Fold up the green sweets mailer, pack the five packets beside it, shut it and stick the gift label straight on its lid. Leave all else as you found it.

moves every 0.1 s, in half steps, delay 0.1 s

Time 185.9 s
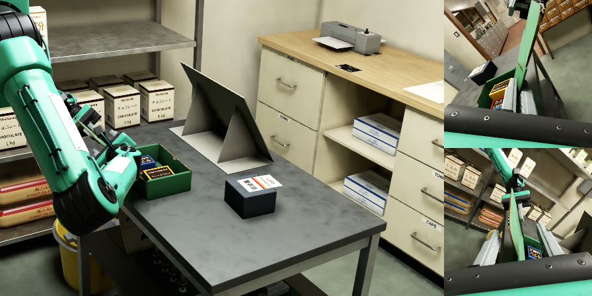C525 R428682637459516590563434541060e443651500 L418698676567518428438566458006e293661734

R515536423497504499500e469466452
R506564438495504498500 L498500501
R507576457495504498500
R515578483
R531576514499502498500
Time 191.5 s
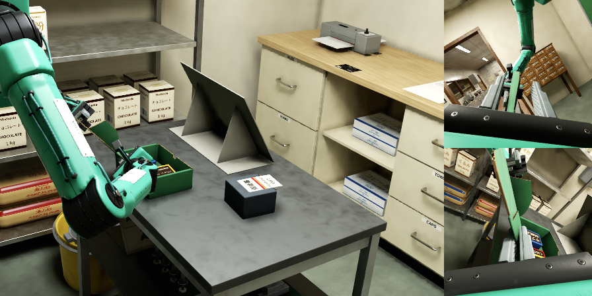C525 R439698647462520590563434541006e445659511 L404682671530472409437566459045e298668727

L497500499500500500460
hold
hold
hold
hold
hold
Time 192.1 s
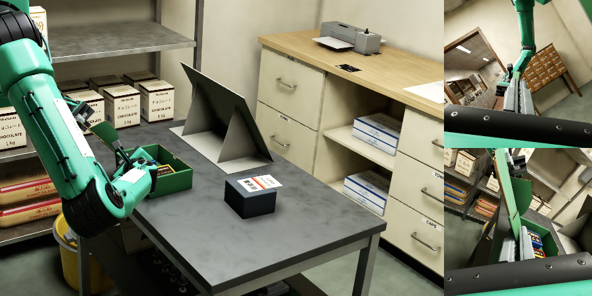C525 R439698647462520590563434541006e445659511 L404682671530471409437566458002e298668727

R497498499500500500534
hold
L498498501
hold
R502500495
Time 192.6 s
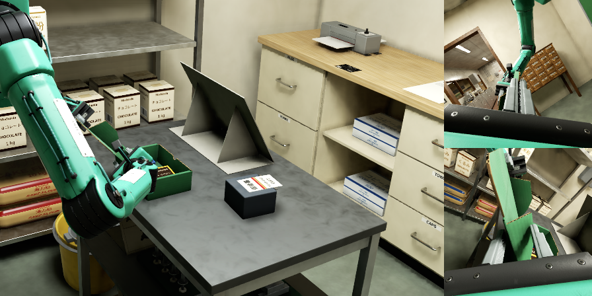C525 R439698647462519590563434541040e445659511 L404682671530472409437566459002e298668727

R514500475
R528500455
R534500444
R534500444
R534500444
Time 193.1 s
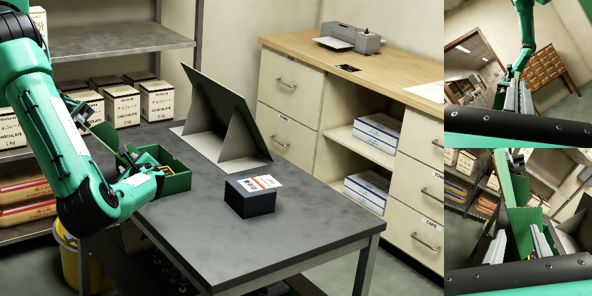C525 R444698639462520590563434541040e443656506 L404682671530472409437566459002e298668727

R530498450
R518498469
hold
hold
hold
hold
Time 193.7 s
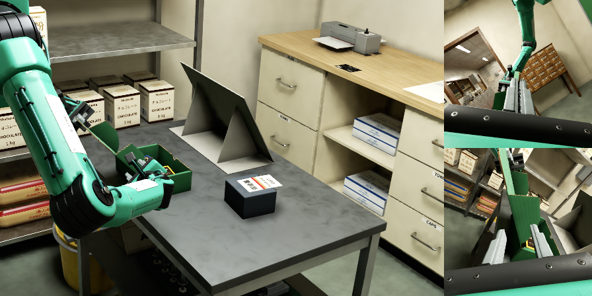C525 R450698630462519590563434541040e442652500 L404682671530472409437566459002e298668727

R497498499
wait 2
R498498501497502503460 L501496502499500503500
R504494499483514522500 L518484512491500514500
R509488496467528543500 L537470524480500531500
R514486497460536552500e547434484 L551464532475498540500
R514486497459538554500 L552466534475498540500
